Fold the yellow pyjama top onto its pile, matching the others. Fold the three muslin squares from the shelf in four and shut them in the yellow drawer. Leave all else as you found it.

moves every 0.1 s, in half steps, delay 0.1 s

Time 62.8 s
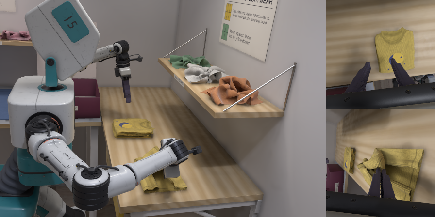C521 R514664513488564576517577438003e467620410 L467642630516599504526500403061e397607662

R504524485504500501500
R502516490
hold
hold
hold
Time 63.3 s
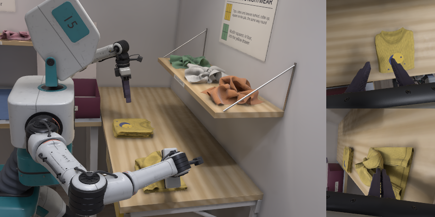C521 R515668510488562577516578440003e466622409 L467642630516599504526500403061e397607662

hold
hold
R500500500502500500500
R500496498506500501500
R501492496512500503500
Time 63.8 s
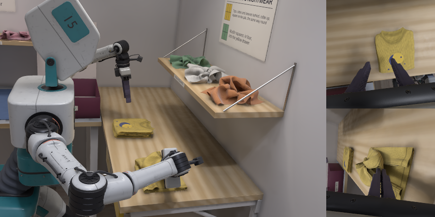C521 R515668510488561578516579441003e466622409 L467642630516599504526500403061e397607662

R501488496515500504500
R501488496519500505500
R499488496519500505500
R500490494519500505500e487536495
R500490494519500505500e485558496
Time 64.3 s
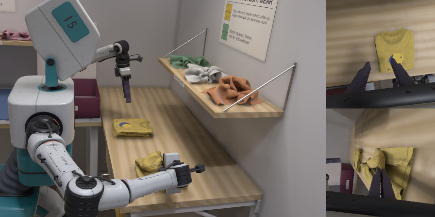C521 R515664509485547587512588455003e463627407 L467642630516599504526500403061e397607662

R500496494519500505500e485564500
R501496494519500505500e484566504
R502496492519500505500e485574511
R500496492521500505500e485578517
R501498490521498505500e486574523
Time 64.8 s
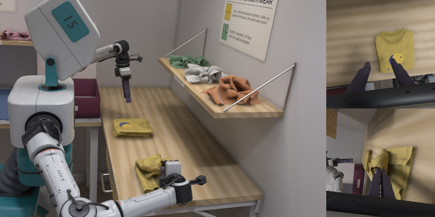C521 R515663507483529594508596472003e459646409 L467642630516599504526500403061e397607662

R502498490521498505500e489570528
R502498492521498505500e490566530
R499500496521498507500e492560533
R500500498519498505500e493554535
R500500498517498504500e492550537
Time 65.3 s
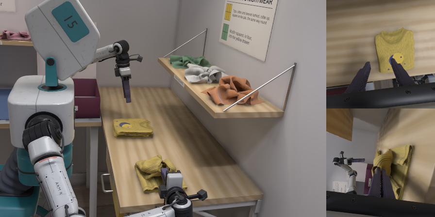C521 R515663505481510598503600491003e456663417 L467642630516599504526500403061e397607662

R500502498517498504500e494548538
R500504500517498504500e494546540
R500504500517498504500e495542544
R500504500515500504500
Re497516518
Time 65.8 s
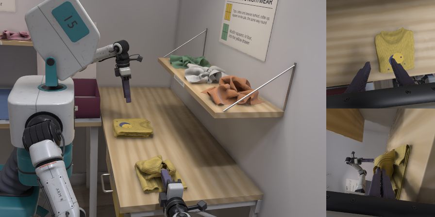C521 R515664504480493598498600507003e454674427 L467642630516599504526500403061e397607662

hold
hold
hold
hold
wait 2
R501498502488500497500
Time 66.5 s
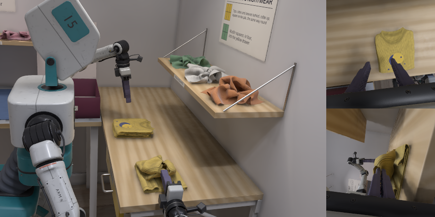C521 R515664505480493598498600507003e454675428 L467642630516599504526500403061e397607662

R501496502477502494500
R501494504471502493500
R498494508471502493500
R498492510471502493500
R499490510471502493500
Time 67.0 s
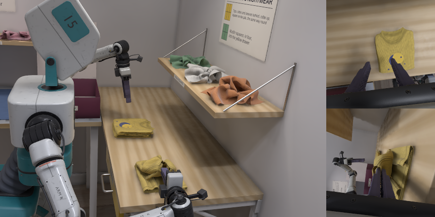C521 R515663506481516597504599485003e456669423 L467642630516599504526500403061e397607662

R499490512471502493500
R498490514471502493500
R496490517473500493500
R495488519475500494500
R495486526475500492500
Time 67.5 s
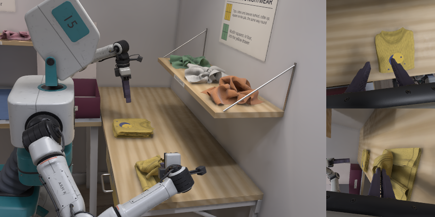C521 R514660510484542589511591459003e461660420 L467642630516599504526500403061e397607662

R494484530475500492500
R493482535477500494500
R491480537477500494500
R490480539477500494500
R489480543477500494500
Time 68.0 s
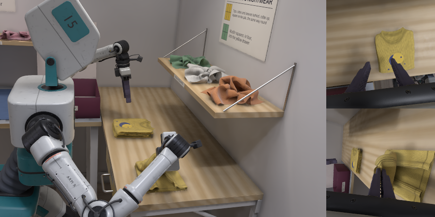C521 R512655520488564576517576438003e473651426 L467642630516599504526500403061e397607662

R489478545477500494500
R488476546477500494500
R487474550479500495500
R486476554479500495500
R486480556479500495500
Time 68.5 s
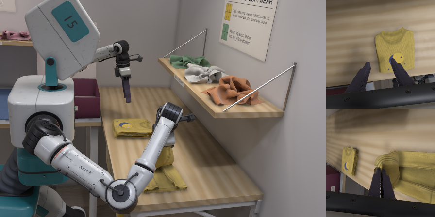C521 R508649533492580560521560423003e486642441 L467642630516599504526500403061e397607662

R486486556479500493500
R486496556479500493500
R486504556477500494500e525446564
R486512556477500494500e519448563
R486518556479500493500e513452561
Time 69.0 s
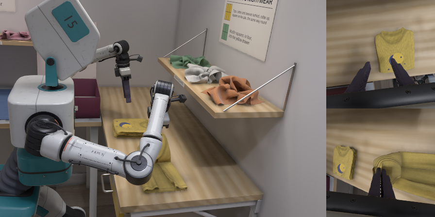C521 R504648549497591541524540412003e494629460 L467642630516599504526500403061e397607662

R486522554481500493500e509452562
R487524550481500495500
R488528546480500497500
R489534545480500499500e495476567 Le500500500
R489540543482500499500e493472560
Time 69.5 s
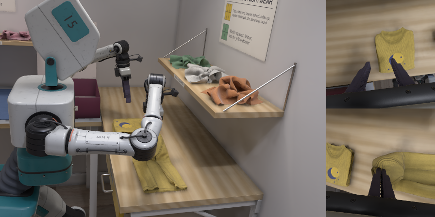C521 R501656563501597522525521406003e494619479 L467642630516599504526500403061e397607662

R490544539484500498500
R492542531484500498500
R494538525482498499500
R496534517485498500500
R498532510490500499500
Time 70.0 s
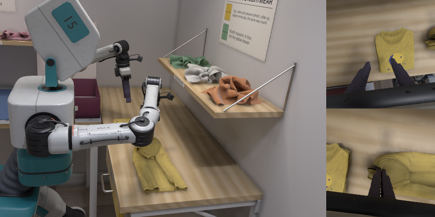C521 R498667571501600506526506404003e491618494 L467642630516599504526500403061e397607662

R499528504492500498500
R499526506492500500500
R499524506492500500500
R499522504492500500500
R500520502492500500500
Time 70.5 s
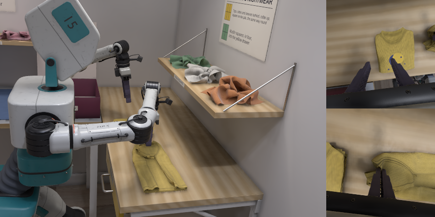C521 R498674572501600498526498403003e489619499 L467642630516599504526500403061e397607662

R500516502492500500500
R500510500
hold
hold
hold
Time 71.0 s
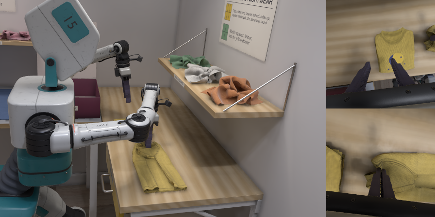C521 R498676572502600495526494404003e488620502 L467642630516599504526500403061e397607662

hold
R500506500
R500510500500500502510
R500510502500500502506
R499508506500500500515
R498508510
R497508512500500500524
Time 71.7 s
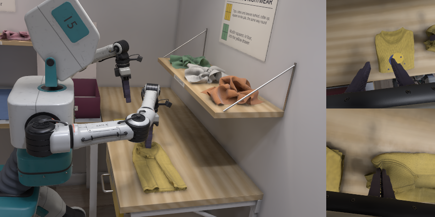C521 R498676573502600494526494404006e487620503 L467642630516599504526500403061e397607662

R497506512
R497506512501500502521
R498504510
R498504510502500500509
R498504510
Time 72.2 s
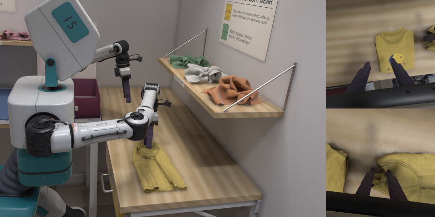C521 R497677575501600494526494404035e486620505 L467642630516599504526500403061e397607662

R499504506500500500500
R499504504500500500497
R499502504502500500500
R500498502504500501496
R500490502506500501490
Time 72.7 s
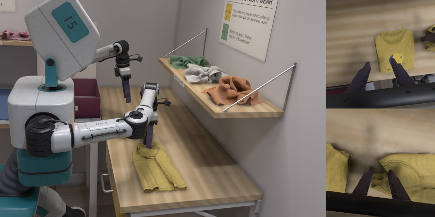C521 R497677577501600494526494404044e486620506 L467642630516599504526500403061e397607662

R500478502506500501500
R500466500506500501510
R500456500506500501500
R500454500e501462490
R498470500501500502500e500468494
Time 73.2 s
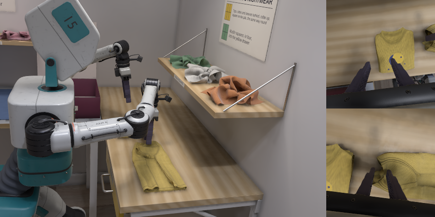C521 R497670577500600499526499403034e487617504 L467642630516599504526500403061e397607662

R500488500
hold
hold
hold
hold
R484502500502504492500
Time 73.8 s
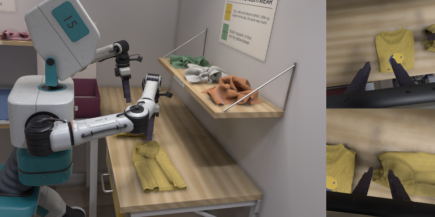C521 R497666577499600500526500403044e486612504 L467642630516599504526500403061e397607662

R467502502506508485500
R463500501507508481500
R469500500505508481500
R473502501504510483500
R477502500506510485500
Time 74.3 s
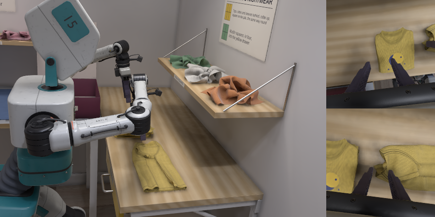C521 R489666577515599504519501402044e488611500 L467642630516599504526500403061e397607662

R484504500505508487500
R487510501504506491500
R489516501504504493500
R492518500502506492500
R494520500502506492500
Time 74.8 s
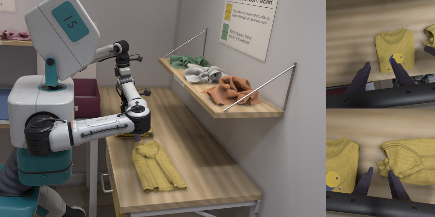C521 R485669577526596507513504401044e488612500 L467642630516599504526500403061e397607662

R496520501504504493500
R498518500
R500514500500502498500
R500514500
R500514500
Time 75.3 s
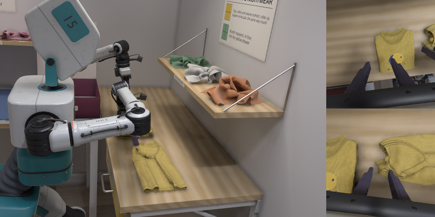C521 R484673577530595508510505401044e488613501 L467642630516599504526500403061e397607662

R500514500
R500512500
R500508500
hold
hold
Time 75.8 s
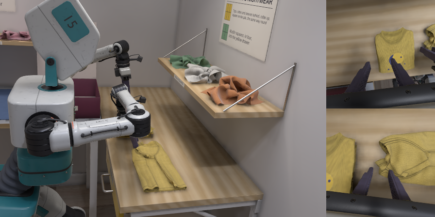C521 R484676577530595508510505401044e488614501 L467642630516599504526500403061e397607662

hold
R500502498494500499500
R501504496490500498493
R501504496
R502502492498500500486
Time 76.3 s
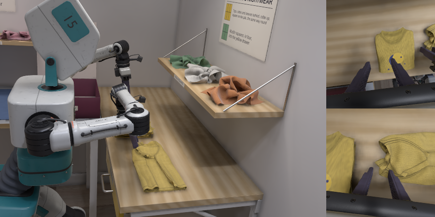C521 R484677577531595504510501400044e487614502 L467642630516599504526500403061e397607662

R502502490
R502502492500500500479
R500500494
R500500494500500500490
R500502492500500500490
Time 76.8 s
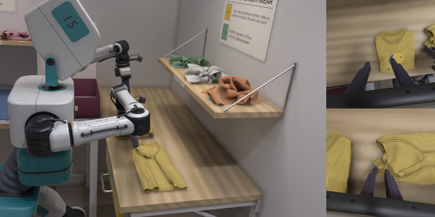C521 R484676574531595503510500400013e488614501 L467642630516599504526500403061e397607662

R502502492500500500495
R502502492
R502500492500500500495
R500500492
R500502494
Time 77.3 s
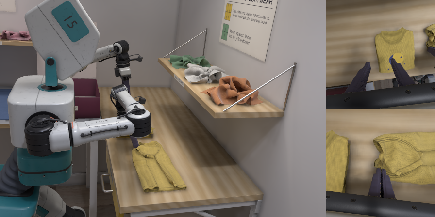C521 R485676572532595504510501400003e489614499 L467642630516599504526500403061e397607662

R501502496
hold
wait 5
R498496501
R495492503
R493490502
